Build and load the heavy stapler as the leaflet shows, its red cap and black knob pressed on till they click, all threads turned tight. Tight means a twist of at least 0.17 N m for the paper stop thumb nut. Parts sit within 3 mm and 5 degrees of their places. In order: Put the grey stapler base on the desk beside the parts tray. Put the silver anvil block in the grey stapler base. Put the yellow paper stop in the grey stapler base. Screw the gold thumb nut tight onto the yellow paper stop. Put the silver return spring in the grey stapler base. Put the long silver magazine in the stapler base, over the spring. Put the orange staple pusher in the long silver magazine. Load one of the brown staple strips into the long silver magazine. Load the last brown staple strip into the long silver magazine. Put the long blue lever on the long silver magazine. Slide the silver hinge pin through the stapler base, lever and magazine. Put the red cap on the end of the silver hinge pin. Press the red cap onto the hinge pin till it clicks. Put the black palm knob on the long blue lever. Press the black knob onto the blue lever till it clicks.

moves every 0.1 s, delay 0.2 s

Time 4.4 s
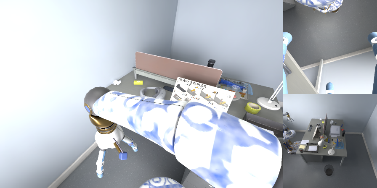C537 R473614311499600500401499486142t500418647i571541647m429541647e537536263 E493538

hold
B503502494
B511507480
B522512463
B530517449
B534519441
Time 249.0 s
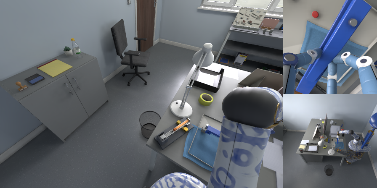C545 R625660324500600500445500416017t500476646i507510642m493510642e560556297 E531546

R500492500
R500480500
R494471502500497500500
R484469505500490500500t500519492i495489495m505489495
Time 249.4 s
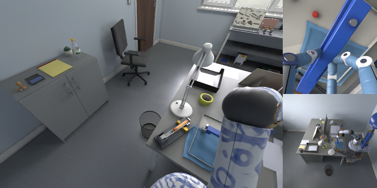C545 R625659324500600500445500416017t500476646i507510642m493510642e560556296 E531546

R472474509500482501500t500518492i494491495m506490495
R461484512501475502500
R454493515501471502500
R451497516501469502500
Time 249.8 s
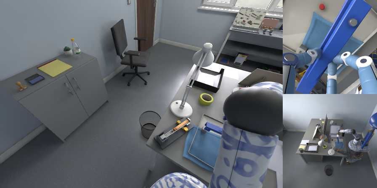C545 R618647326500600500458500409017t500476646i507510642m493510642e554550289 E531546

R451499516501469501500
R451499515502469501500
R451500516502469502500
R452500515501471502500
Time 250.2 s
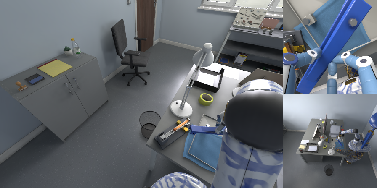C545 R597645332498600501502501400017t500476646i507510642m493510642e548544281 E531546

R457503514501474502500
R462507512502479501500
R471511510502487501500
R480515507501494501500
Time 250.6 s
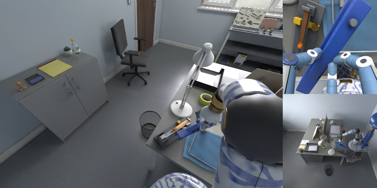C545 R575647339495600502548504412017t500476646i507510642m493510642e543542277 E531546

R489513503
R496506501
hold
hold
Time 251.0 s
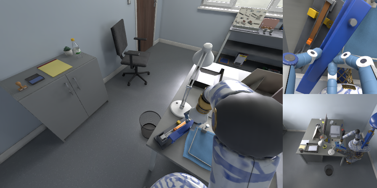C545 R567652341495600502555505417017t500476646i507510642m493510642e541544279 E531546

R494499509e494504506
R488499519t500517493i496492496m504491496
R485500523500499500500t500516493m504492496
R487501520t500515494i497492497m503492497
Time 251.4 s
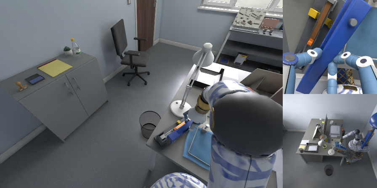C545 R565653343494600502555505417017t500476646i507510641m493510642e540544281 E531546

R491504513
R495507507i498493497m502493497
R499505503
hold
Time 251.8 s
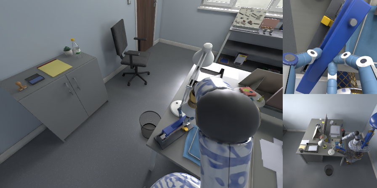C545 R560654351494600502556505417017t500476647i507510642m493510642e537548286 E531546

Rt500514494i498493498
hold
hold
R500499499
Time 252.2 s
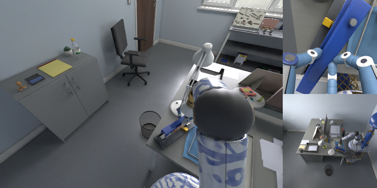C545 R559656352494600502556505417018t500476647i508510642m492510641e537549287 E531546

R500500498501500501500
R501502496505501505500
R504503493510501508500
R505503491512501509500
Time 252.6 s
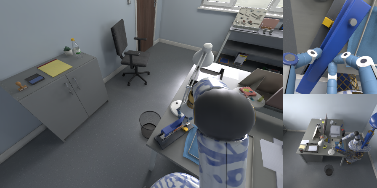C545 R560656351493600503555507417018t500476647i508510642m492510641e539548286 E531546

R505503491512502510500
R505503492512502510500
R506503493512502509500
R504504495507501505500
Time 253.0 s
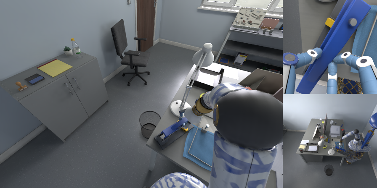C545 R561658349481596518552526418018t500476647i508510642m492510641e545545282 E531546

R501505498502500502500
R499503501
R499500502
R498499502
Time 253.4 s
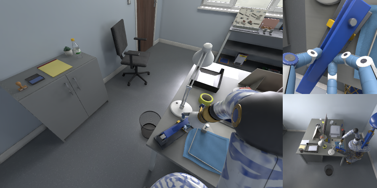C545 R562660348473592529548539421018t500476647i508510642m492511641e551544280 E531546

R498499502
R498499502
R499498502
R498498504496499497500
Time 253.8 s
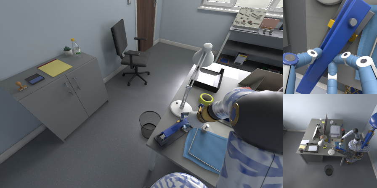C545 R562661349473592529548539421018t500476647i508511642m492511641e551544281 E531546

R498498505492499494500
R497499506490499493500
R497500505490498493500
R497500505491498493500
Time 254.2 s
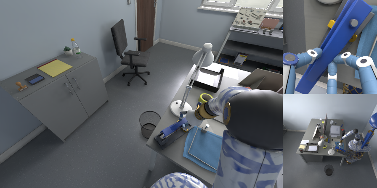C545 R561660350477595523550532419018t500476647i507511642m492511641e548545283 E531546

R497501505492499493500
R497502505492499494500
R497503504493499494500
R497504502496500495500
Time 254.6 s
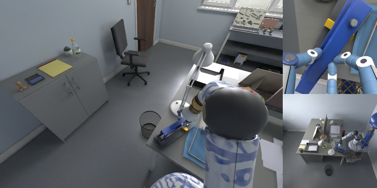C545 R560662352488599507554513417018t500476647i508511642m492510641e539550290 E531546

R498504499500500496500
R500502498
R501501498
hold
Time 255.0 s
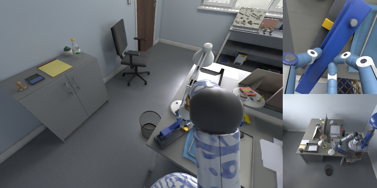C545 R559664352494600502555505417018t500476647i508511642m492510641e536552291 E531546

R500500498501500499500
R501500497
hold
R501499498
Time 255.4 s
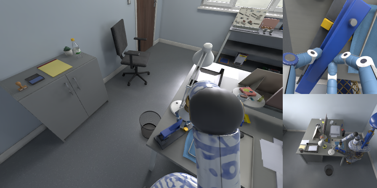C545 R559664352495600503555505417018t500476647i508511642m492510641e536551291 E531546

R501500498
R500500498500500499500
R499500499
R499500500501500499500
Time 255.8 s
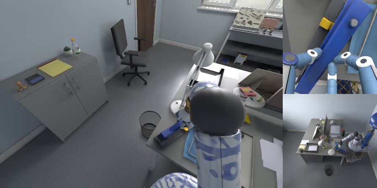C545 R559665351496600504555506417018t500476647i507511642m492510641e536551290 E531546

R500501500501500498500
R499501500501499498500
R499500500501499499500
R499500500501500499500
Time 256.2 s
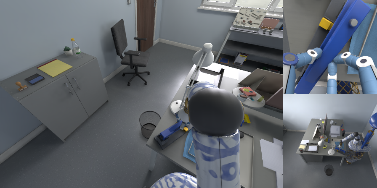C545 R559666351498600505555505417018t500476647i507511642m492510641e535551290 E531546

R499500500501500499500
R499501500501500499500
R499501500501500499500
R497500498
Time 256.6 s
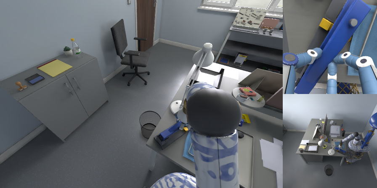C545 R559666351499600506556505417018t500476647i507511642m492510641e534551290 E531546

R495500497
R495500496501500499500
R495500496
R495500497m501493498
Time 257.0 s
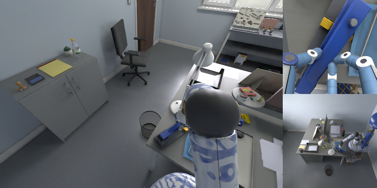C545 R558667351500600507556505417018t500476647i508511642m492510641e533551289 E531546

R497501498
hold
hold
hold
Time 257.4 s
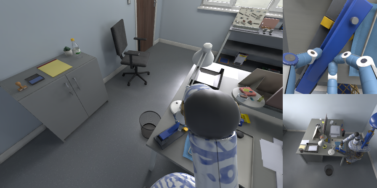C545 R557668350501600508556506417017t500476647i508511642m493510641e533551289 E531546

R498501498t500507497i498496498m500497499
Rt500500499i499500500m501500500
Rt500499500i501500500m499501500
R498499499t500499500i502501500m498501500
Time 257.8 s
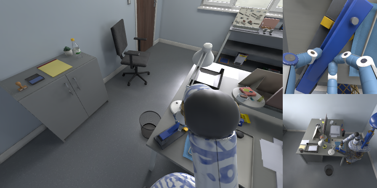C545 R557668350501600508556506417018t500475647i509511642m493511641e533551289 E531546

Rt500498500i502501500m497501500
Rt500497500i503501500m496501501
Rt500496500i510502502m490502503
Rt500498500i514503503m488502504
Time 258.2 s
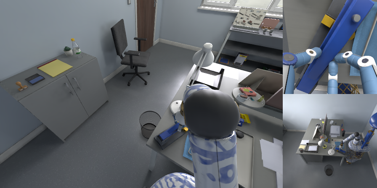C545 R556668350501600507556506417023t500473647i510513643m492512641e533551289 E531546

Ri512502503m488502504
Ri507501502m491501503
R501496500m494501502
R501491500
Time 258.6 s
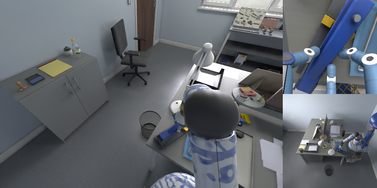C545 R556668350501600507556506417037t500470647i522515645m481514645e533551289 E531546

R500485500i501500501
R499480500
R500475500m499500500
R500472500
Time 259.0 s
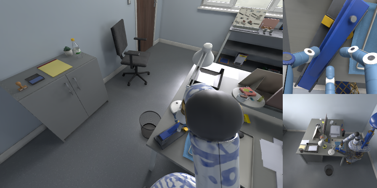C545 R556664350501600508556506417042t500470647i524515646m476515646e533549287 E531546

R500477500
R500489500
hold
R500500500
